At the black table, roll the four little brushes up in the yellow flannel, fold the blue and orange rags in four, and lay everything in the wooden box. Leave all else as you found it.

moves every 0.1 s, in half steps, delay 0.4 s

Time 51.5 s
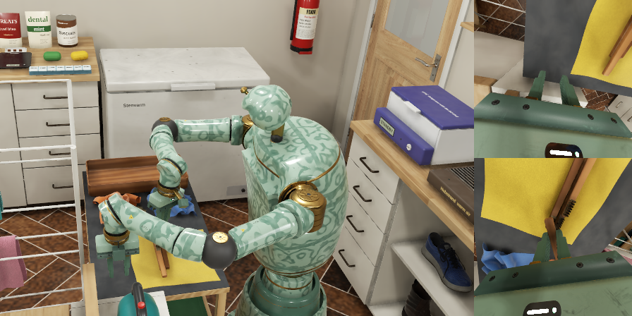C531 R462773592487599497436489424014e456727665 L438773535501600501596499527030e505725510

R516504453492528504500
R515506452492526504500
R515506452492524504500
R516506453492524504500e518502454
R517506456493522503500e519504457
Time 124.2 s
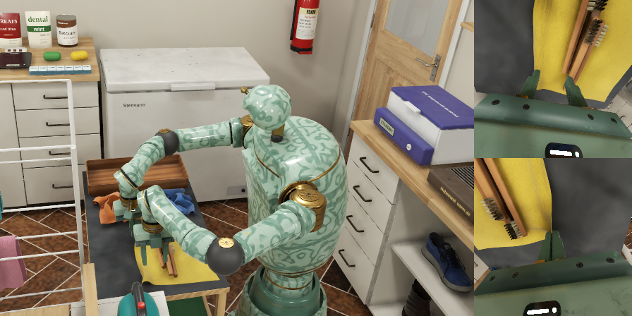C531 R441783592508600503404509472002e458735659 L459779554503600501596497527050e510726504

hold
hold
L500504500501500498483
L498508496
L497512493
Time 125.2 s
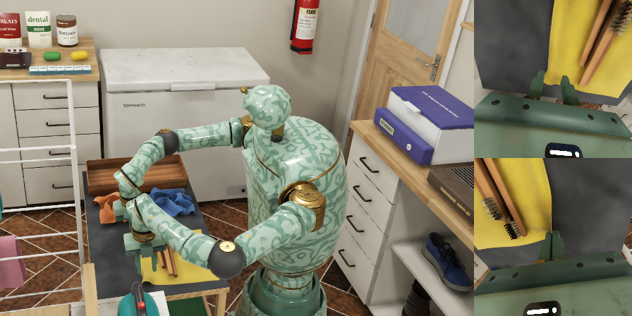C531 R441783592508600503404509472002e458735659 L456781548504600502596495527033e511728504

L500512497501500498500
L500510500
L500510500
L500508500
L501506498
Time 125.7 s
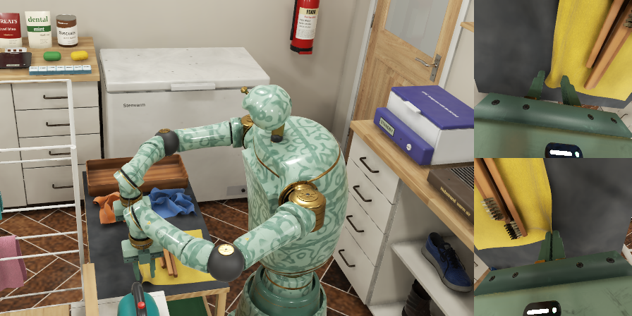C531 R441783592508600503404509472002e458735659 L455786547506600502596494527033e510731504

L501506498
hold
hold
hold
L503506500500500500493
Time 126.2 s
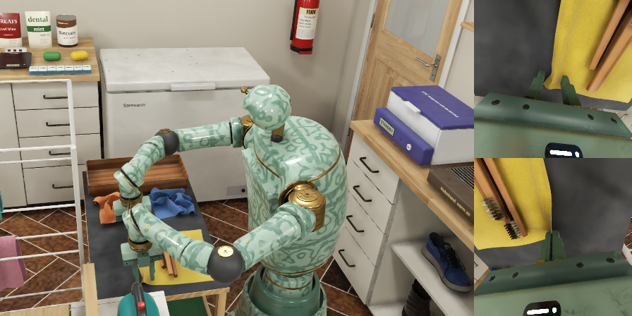C531 R441783592508600503404509473002e458735659 L454788546506600502596493527033e510732504

L504506501500500497500
L509506501
L510504503501500496493
L512504504
L513504502501500496493
L513504502
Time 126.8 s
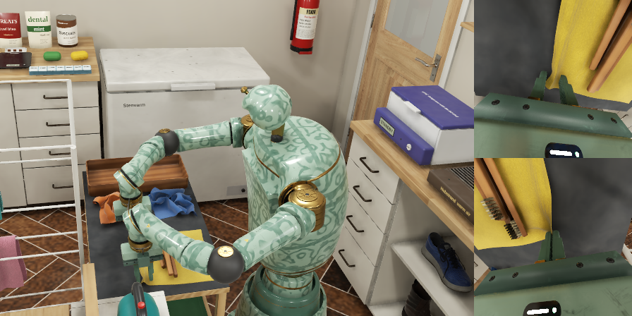C531 R441783592508600503404509473002e458735659 L454788546506600502596494527026e510732504

L510504503501500496495
L510504503
L510504503501500496497
hold
L506502502501500498497
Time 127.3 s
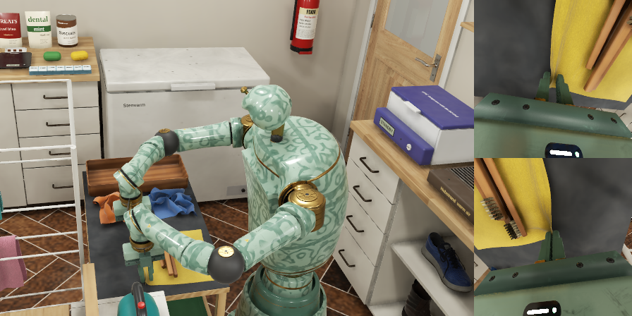C531 R441783592508600503404509472002e458735659 L456788547508600502596492527008e511732504

hold
hold
L504502501501500498504
hold
hold
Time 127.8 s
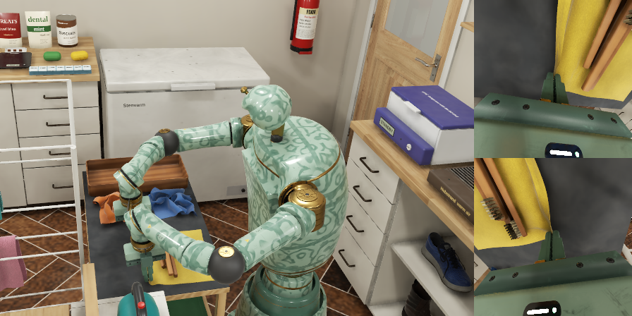C531 R441783592508600503404509472002e458735659 L457788547509600503596491527002e511732504

hold
L504502501498500499500
hold
hold
R504494501 L503498500500500500500
R509490501499500502500 L506492499500500503500
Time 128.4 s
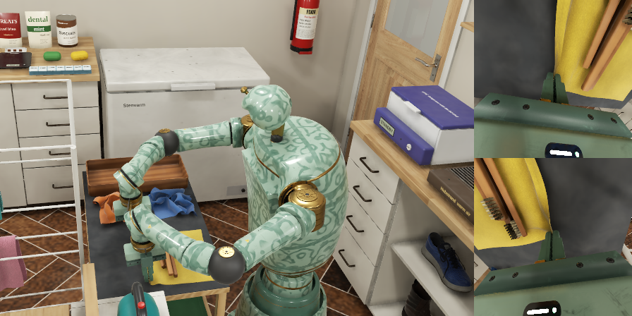C531 R441783592508600503404509473002e458735659 L457788547509600503596491527002e511732504

R510486503499500504500 L507488497499500504500
R509484504498500506500 L507484497498500506500
R511484505498500506500 L505482496498500506500
R514484505498500506500 L505482496498500506500
R514484505498500506500 L507484497497500508500
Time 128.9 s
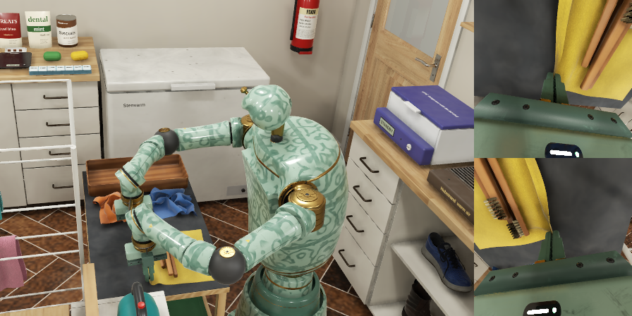C531 R442782592507600502404508472002e458734660 L458787547508600503596492527002e512732503

R514486505498500506500 L510484497497500508500
R514488505497500508500 L510484497496500509500
R514488505497500510500e498500513 L510486497497500510500
R515488506497500510500 L511486498496500512500
R517488507498500513500 L514486500496500512500
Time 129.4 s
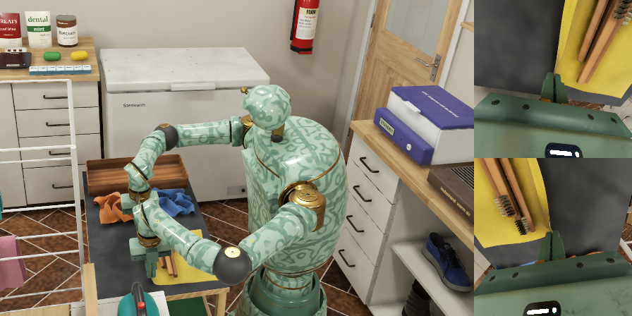C531 R445778593501600500404501472002e457732663 L459783546501600501596498527002e514729501

R517488510497500515500 L514486500495500514500
R519490508497500515500 L517488500495500514500
R519494508497500515500 L516492499495500514500
R517496507497500515500 L516494499494500515500
R516498509497500515500 L516498499492498514500
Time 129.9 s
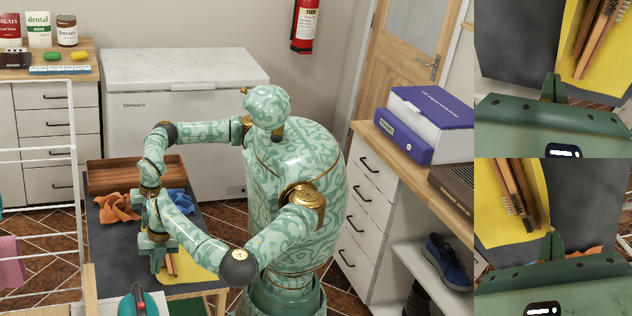C531 R449775594491600497404491473002e456731667 L462779547491600498596509527002e518728497

R517498510497500518500 L517500500492498514500
R517502510497500518500 L517502500494500515500
R519504508496500517500 L518502498494500515500
R517504507496500517500 L517502500494500515500
R517506507497500518500 L517502500494500515500
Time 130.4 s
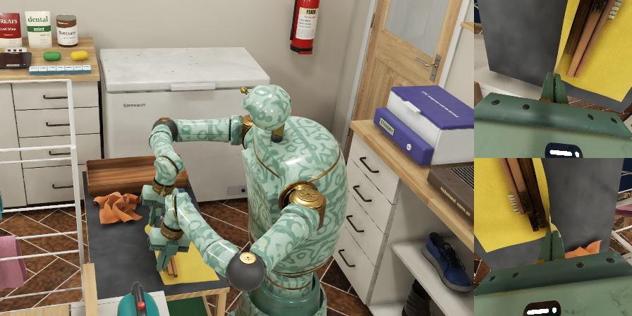C531 R454774596478597493407477473002e456729670 L466777547477597494593524527002e523727494

R517506507498500516500 L516502499494500515500
R517506507498500513500 L514502500494498515500
R514506508496500512500 L514504500495498514500
R513510506495500514500 L513504499495500514500
R513512506498502513500 L513506499494500513500
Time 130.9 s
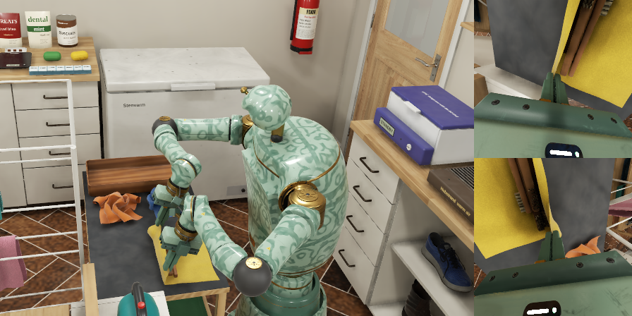C531 R459776597463592489412461474002e456729671 L470778548463592490589538525002e527729491

R514512508498502513500 L513508499495498511500
R513512506499500512500 L513508499495498511500
R511512505497500510500 L510506500496500509500
R509510504499500509500 L508506499497500508500
R507508505500500507500 L507504497498498506500
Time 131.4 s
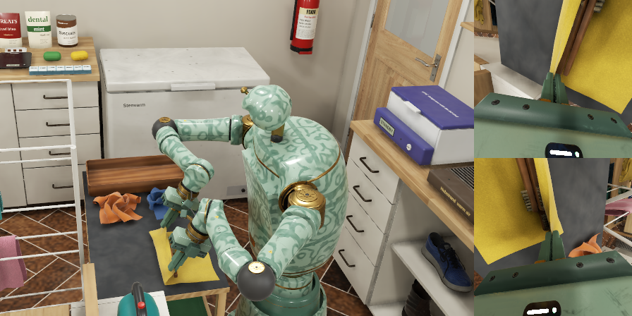C531 R463778598452587486417450476002e456729670 L474779549451586487583550523002e529731490

L504502498
hold
L501500496497500500500
L501500496
hold
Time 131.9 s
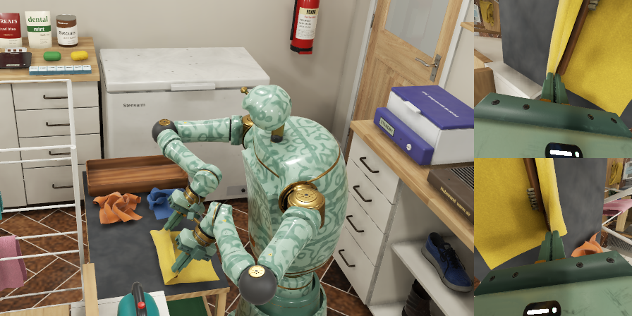C531 R465781599445582484421443477002e456730668 L476780550445582486579557523002e530734490

R500502503501502498516 L501500498498498499516
R502502504502502494500 L502500497500498493500
R503500502504500491500 L504500498503498490500
R506498502505500486500e501506506 L506500502503500485500
R508500503504500483500 L508500503504500483500
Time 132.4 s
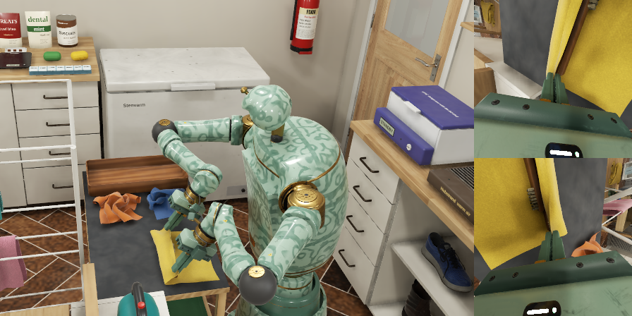C531 R465781599445582484421443477002e456730668 L476780550445582485579557522002e530734490

R508500503506500482500 L509498501504500483500
R510500503507500483500 L513498502504500483500
R513498502506500485500 L515500503506500482500
R515498503504500483500 L518498506506500482500
R517498504504500483500 L521498505504500483500
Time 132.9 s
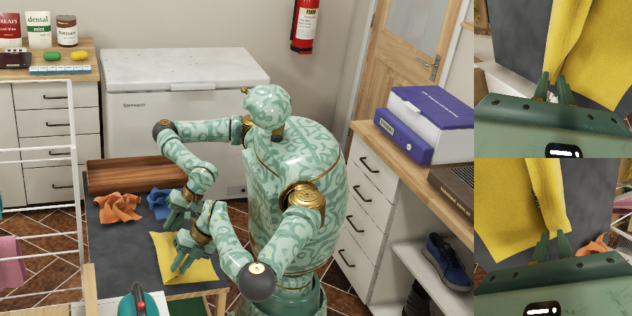C531 R467781600457589488414455475018e456731670 L477781550456589488586545524018e529731490

R518498503503500485500 L522498503503500485500
R519498504503500485500 L524498505503500485500
R521500505505500486500 L524498505505500486500
R521502505504500488500 L525500506504500488500
R524502505503500490500 L527502507504500488500
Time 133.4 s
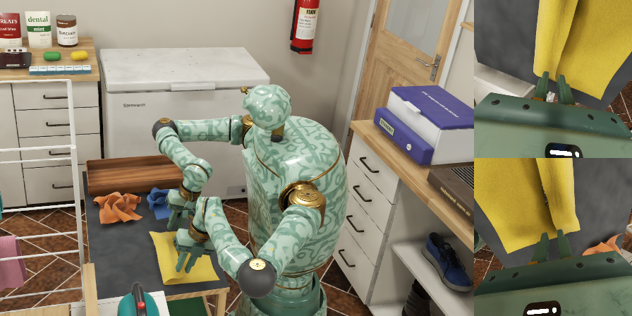C531 R470781601470595492409468473018e456730670 L481781551470595491591532526018e529729490

R527502507503500490500 L530504506503500490500
R530504506503500490500 L531504508503500490500
R533506506503500490500 L534506507503500490500
R534508507503500490500e501510491 L534508507503500490500
R531508508504500491500e500512493 L534508507503500490500
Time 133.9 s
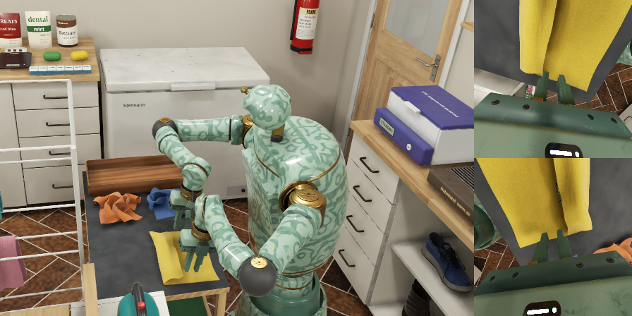C531 R476781602481598495406480473018e456729670 L488781552481598495594520527018e529727490

R530508506504500491500 L533506509501500491500
R528506505503500492500 L530506506502500494500
R527506507502500494500 L528506505502500494500
R521506505501500496500 L524506505502500494500
R517504504501500496500 L517504504502500494500
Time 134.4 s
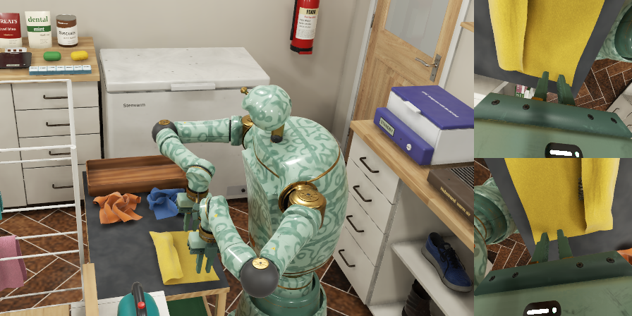C531 R484783603490599497404490472018e456731668 L497783554490599497596510527018e530727489

R510502503
L504500501
L502498501
hold
R500500500500500500522 L500500500500500500522
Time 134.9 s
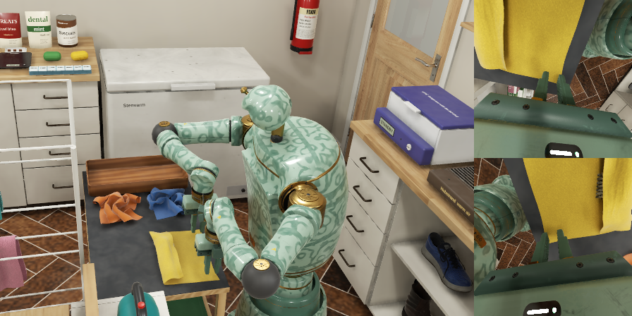C531 R490785605495600499404495472018e456731667 L503785555495600499596505527018e531728489

R500502500 L500504500
R502506501 L501506498
R502508501 L503508500
R502510501 L504510501
R502510501 L502510501
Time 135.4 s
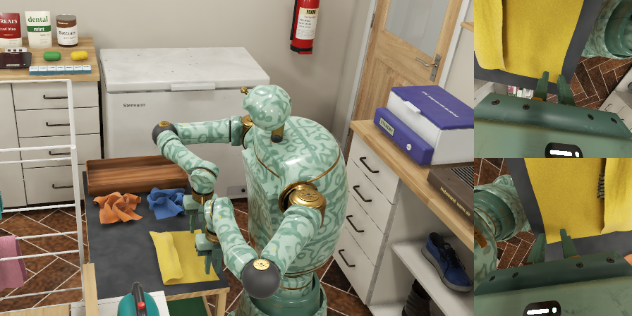C531 R490785604495600499404495472040e456732667 L503785555496600499596505527032e531728489

R502510501 L502510501
R502508501 L503508500
R502506501 L503506500
hold
hold
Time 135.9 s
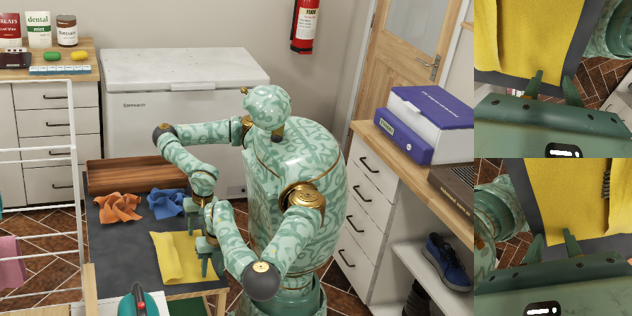C531 R490788605495600499404495472040e456733667 L503787555496600499596505527040e532729489

R499504502500500500493 L499502502499500502493
R497504500499500502500 L496502499
R491504499499500504493 L491502499499500504493
R490504497 L490502497
R485504497499500504493 L490502497500500503493
R485504497 L488502496499500504500
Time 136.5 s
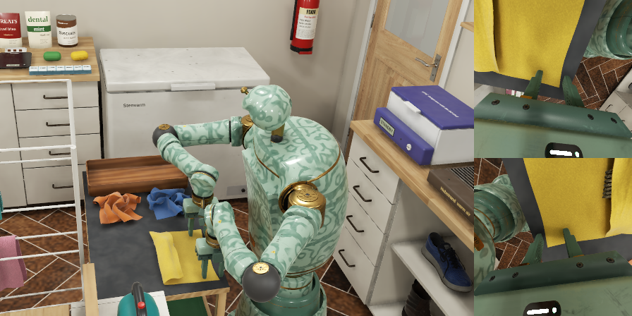C531 R490788605496600499404496472033e456734667 L504788555496600499596505527034e532730489

R485504497498500506493 L488502496499500504493
R485502497 L487502498
R486502495499500504494 L487502498498500503494
R488502496 L490502497
R491502499498502503497 L491500499499500504497
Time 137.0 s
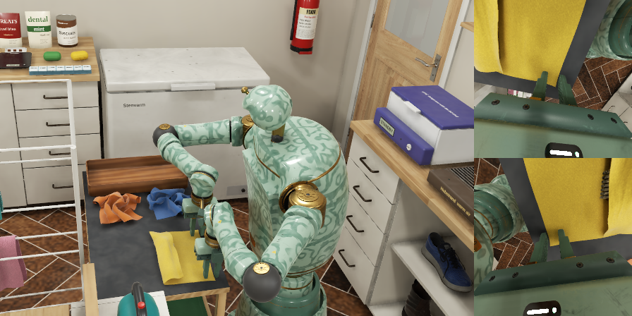C531 R489788605494600499404494472021e456734668 L502788555494600498596507527022e532730489

R494502498
R496502499499500502497 L497500500502498501497
L498500499
L498500499500500500500
R498502499
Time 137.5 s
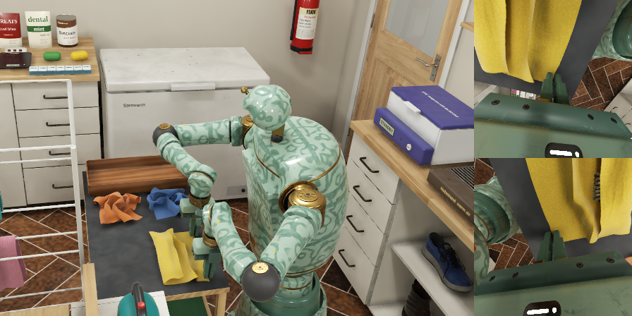C531 R487788604492600498404492472005e456734668 L500788554492600497596509527005e531730489

hold
hold
hold
hold
hold
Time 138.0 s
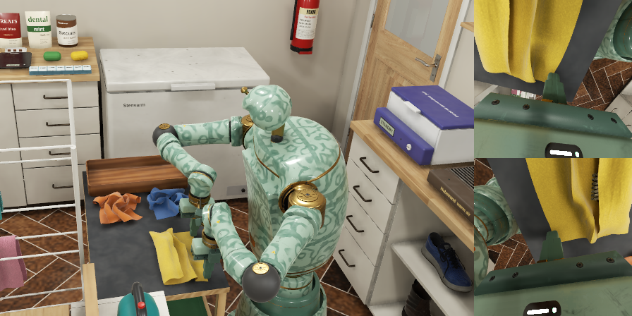C531 R486788604491600497404491473000e456734668 L499788554491600498596509527000e532730489

L497502500
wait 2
R498502499502500494500 L500502500502500494500
R498502499504500488500 L500504500504500488500
R498502499503500485500 L500504500503500485500
R500502500504500488500 L500504500505500486500
R502502501503500492500 L502504501503500492500
R506502502e502510501 L506504502
R512502504 L512504504
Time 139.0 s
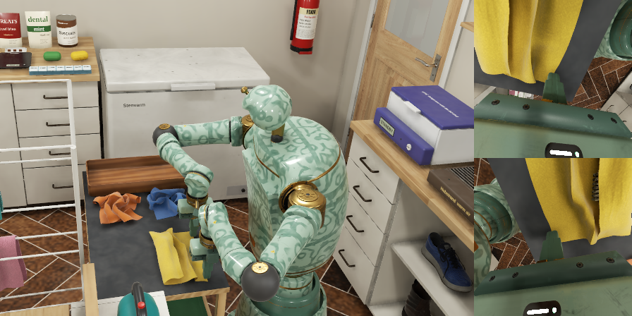C531 R486788604497600499404497472000e456735669 L499788554497600499596503527000e531730489

R518502506 L521504505
R524502507 L525504506
R527502507 L524504507
R524502507 L524504507
R523502506 L524504507
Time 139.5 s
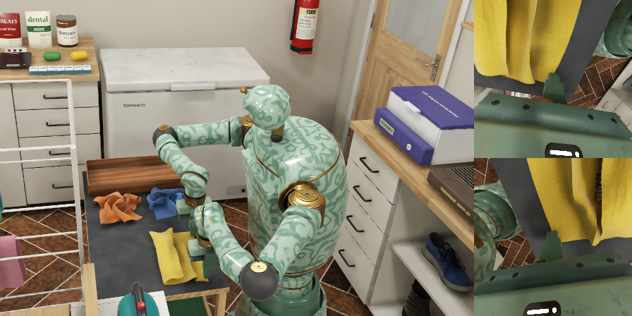C531 R487788604501600500404501472000e457736669 L500788554501600501596499527000e531730489

R518502506 L521504505
R515502503 L515504503
R509500501 L510500503
R504496501500500500500 L506496502
R502492501499500502500 L504494501500500500500
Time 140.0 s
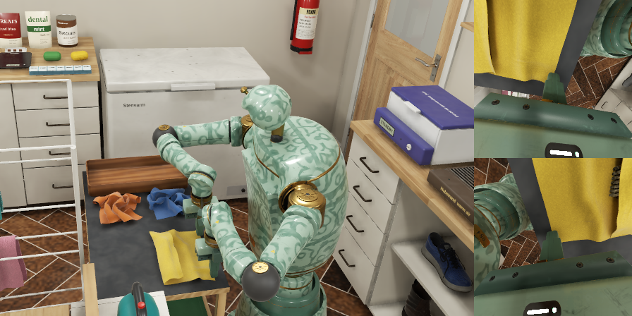C531 R492788605501600500404501472000e457735668 L505788556501600500596499527000e532730489

R502490501 L500492500499500502500
L500494500499500502500
hold
hold
R496500499499500502540 L494500498499500502540
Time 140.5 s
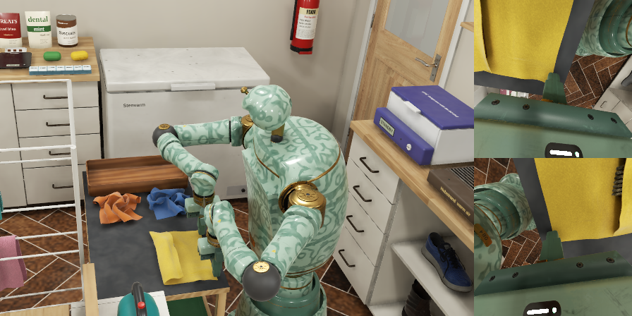C531 R493787606500600500404500472000e456734668 L506787556501600501596499527000e532729489

R490500497500500503540 L488500496499500502540
R483500496500500503537 L483500496500500503534
R483500496 L483500496500500503500
R486500495498500503500 L485500497
R491500496 L488500499499500502500
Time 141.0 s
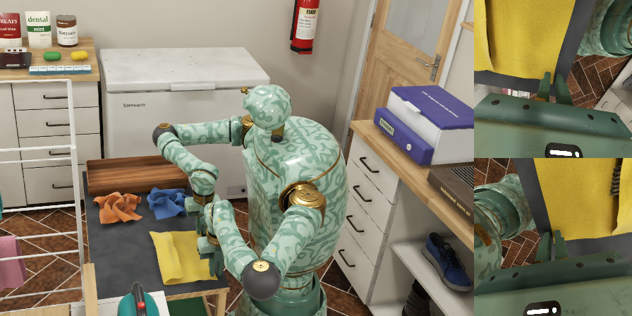C531 R492787606500600500404500473024e456734668 L505787556500600500596500527027e532729489

R496502499 L496502499
R500504500 L500504500
R502506501 L500506500
R502508501 L500508500
R500508500 L502508501
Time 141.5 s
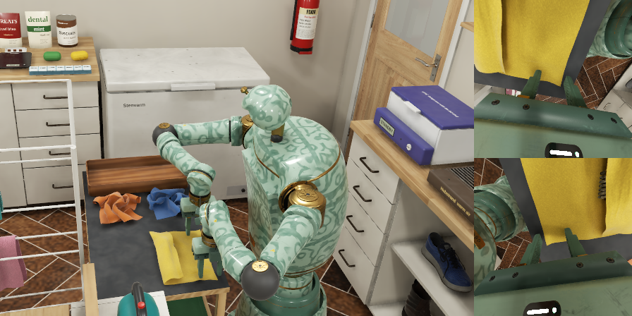C531 R489787604498600499404498472046e456734668 L501787555498600500596502527046e531729489

R500506500 L502508501
hold
hold
R497506498499500502493 L498508499501500498493
R494506498 L496508499
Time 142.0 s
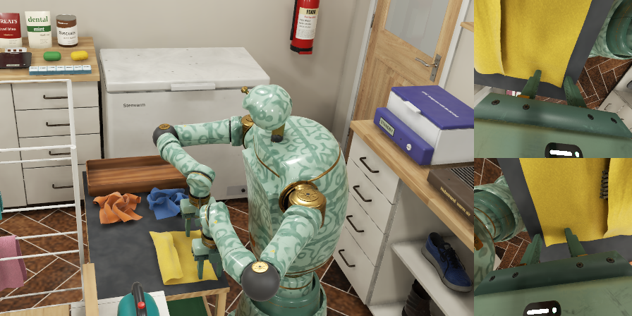C531 R489789605498600499404498472046e456735669 L501788555497600499596503527046e531730489

R490506497500500503492 L494508498501500498493
R488506496 L494508498
L496508499500500500497
hold
L500508500
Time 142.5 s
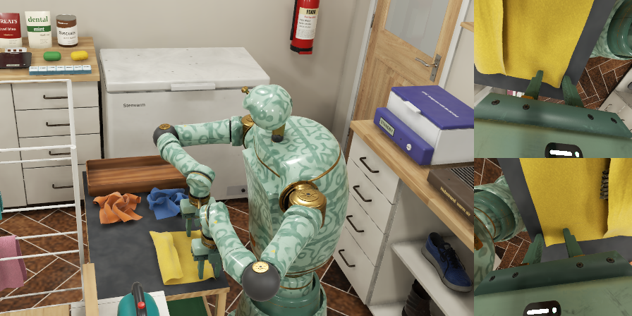C531 R488789604498600500404498472032e456735668 L500788554497600499596503527033e531730489

hold
R492506497499502502493 L498508499501500498493
R490504497e500512503 L496506499
R490504497498500503500 L494506498500500500493
R491504499499500504493 L492504497499500502500
R490502497499500504500 L492504497499500502494
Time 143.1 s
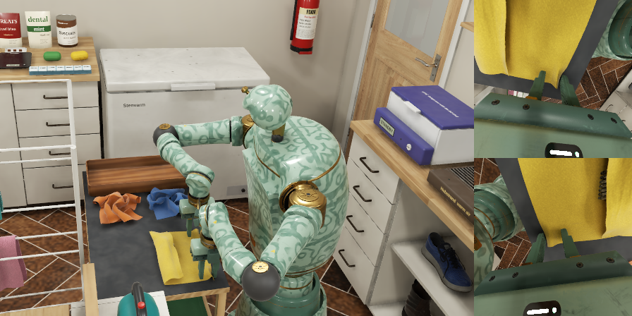C531 R488789604498600500404498472032e456735668 L500788554496600499596504527030e531730489

R488502496499500504493 L490504497
R488502496 L488504496499500504496
R492502497498500503497
R494502498 L492504497499502502497
R496502499499500502497 L494504498
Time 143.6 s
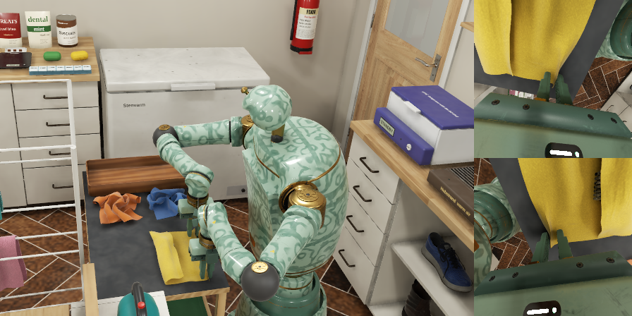C531 R486789604495600499404495472010e456735669 L498788554495600499596505528012e531730489

L497502500500500500497
hold
hold
hold
hold
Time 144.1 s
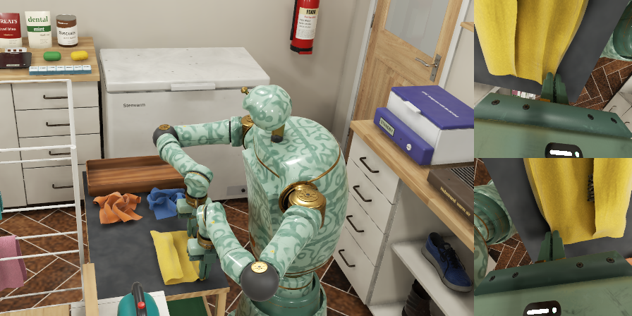C531 R485788603494600498404493472002e456736669 L497788553494600498596506527003e531730489

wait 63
R498496499 L498496499
R497488500 L498490499
R497482500 L500482500
R499478502 L502478501
R500476500 L500476500
R498476499 L498476499
R497476500 L498476499
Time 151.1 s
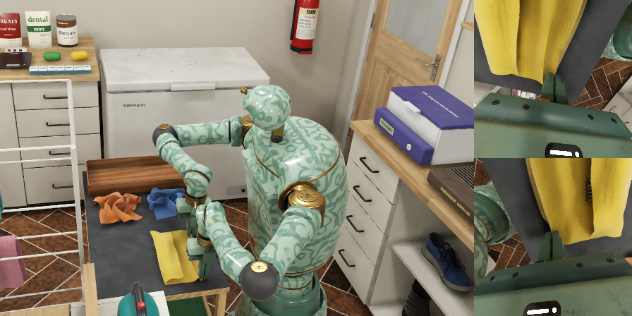C531 R484788603493600498404493472002e456735669 L496787553494600498596506527002e531730489

R496476499 L499478502
R494478498501500498500 L497478500
R491478499 L494478498
R487478498501500498500 L488476496501500498500
R483478496502500497500 L483476496501500496500
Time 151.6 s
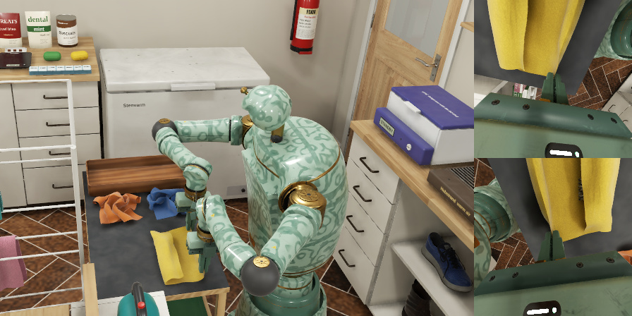C531 R483781603493600498404493472002e456728669 L496781553494600498596507527002e531725489

R482478494502500494500 L479478495502500494500
R479480495 L477482494502500494500
R479484495502500494500e501500498 L479484495502500494500
R479486495502500494500e500502500 L479486495501500496500
R479490495502500494500e500502500 L477488494502500494500
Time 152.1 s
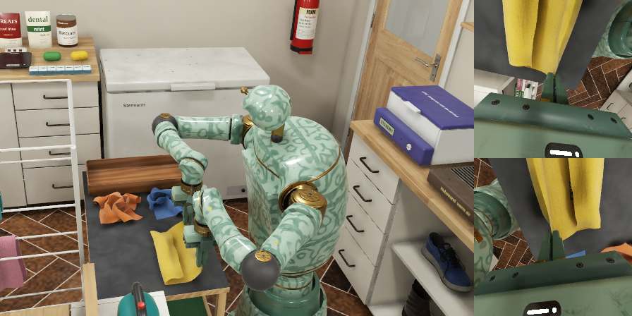C531 R480775602495600499404495472002e456725669 L494775552495600499596505527002e530722489

R477492494503500492500 L477492494503500492500
R476492493504502491500 L476494493501500491500
R474494491503502490500 L476494493503500490500
R473494493503500490500 L473494493504500488500
R475496494504500488500 L473496493504500488500
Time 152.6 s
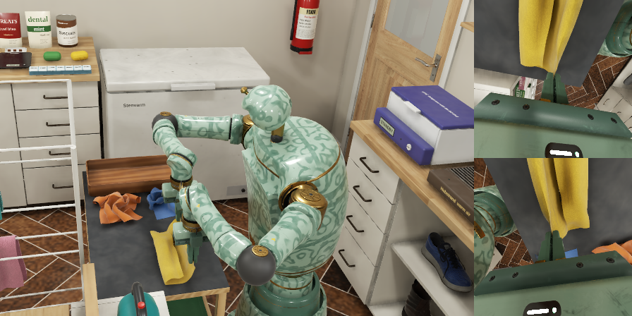C531 R475771601501600500404501472002e456724670 L488771551501600501596499527002e528719491

R476496493504500488500 L475496494503500490500
R476498493504500488500 L476498493503500490500
R477502494503500490500 L476500493504500488500
R477506494503500490500 L477504494504498488500
R475508494504500488500 L477510494502500487500
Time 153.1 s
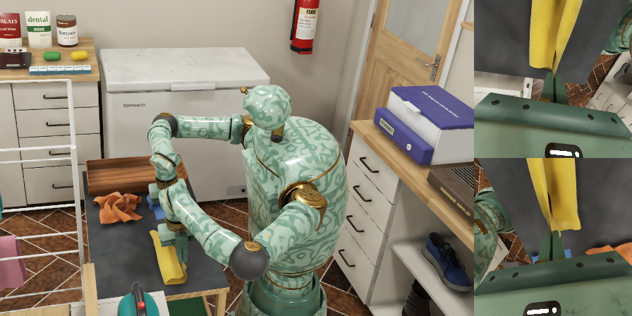C531 R467770599512599503405512473002e456724668 L481770549512599504596488527002e523719494

R477512494505500486500 L477512494502500487500
R477516494504500488500 L477514494504500488500
R479516495504500488500 L479516495503500490500
R481516496503500490500 L482518494503500490500
R486516495503500490500 L483518496503500490500
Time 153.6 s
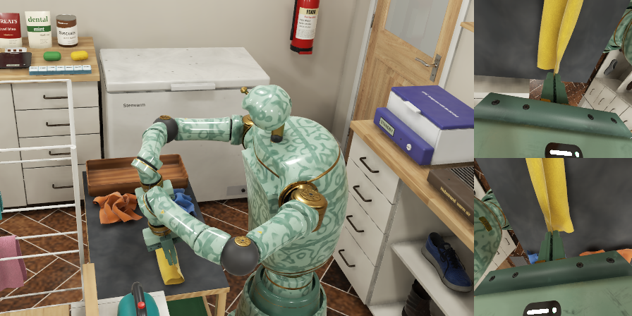C531 R461771597523597506407524473002e456725664 L474771547523597507593476526002e517719498

R488518496504500491500 L487516498503500490500
R490518497504500491500 L490516497503500492500
R490520497503500492500 L490520497503500492500
R491520496501500491500 L490520497501500491500
R491520499501500491500 L491520499501500491500
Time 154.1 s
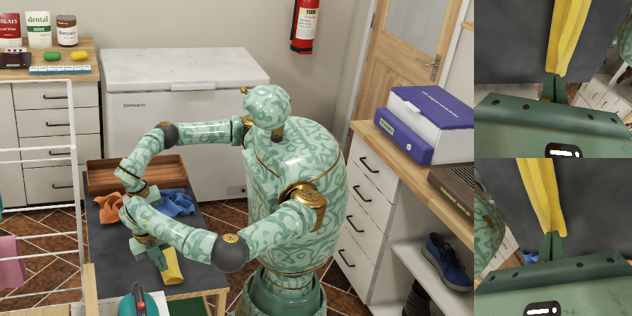C531 R455775595534594509410535474002e457728659 L468775545534594510590465525002e511721503

R493518500502500494500 L494518498503500492500
R496514499502500494500 L496514499502500494500
R496510499 L497510498501500496500
R498506499501500498500 L498506499
hold
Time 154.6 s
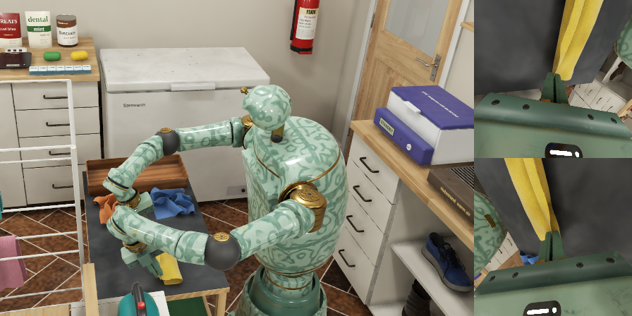C531 R452781594542590512414544475002e459731653 L465781544542590512587456524002e507725507

hold
hold
hold
R500500500 L498500499
R497502500 L496502499
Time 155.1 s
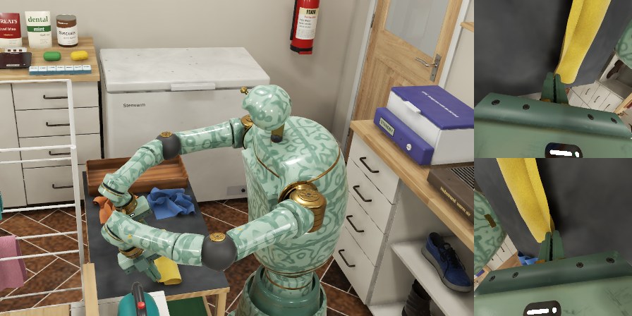C531 R451783594545588513415547475002e460733651 L464783544545588513585453524002e505727509

R496504499 L496504499
R494504498 L496504499
R494504498 L496504499
R496504499 L496504499
R497504500 L496504499
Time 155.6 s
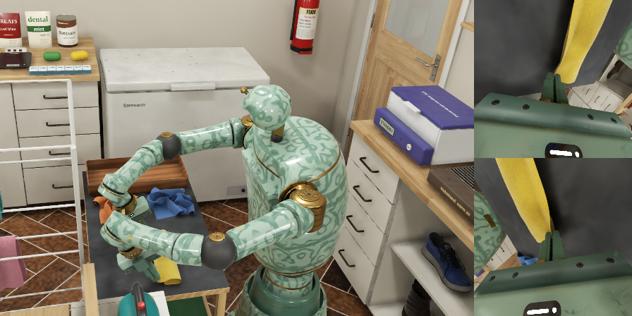C531 R450784594545588513415547475002e460733650 L463784544545588513585453524002e505727510

R498502499
L500500500
R500500500
hold
hold
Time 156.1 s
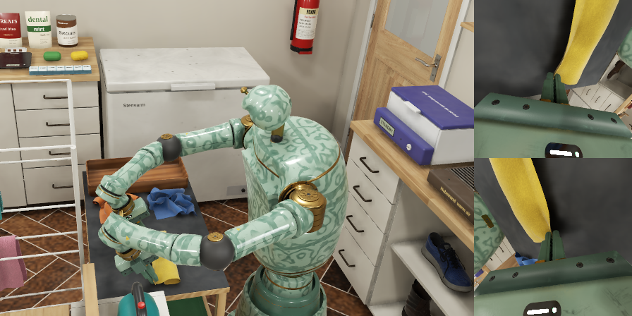C531 R449785594545588513415547475002e461734649 L462785544545588513585453524002e504728511

R498500499499500504513 L498500499499500504513
R494500498497500508500 L494502498497500508500
R491500499497500510500 L491502499497500510500
R490502497496500512500 L490500497496500512500
R491502496495500514500 L491500496495500514500
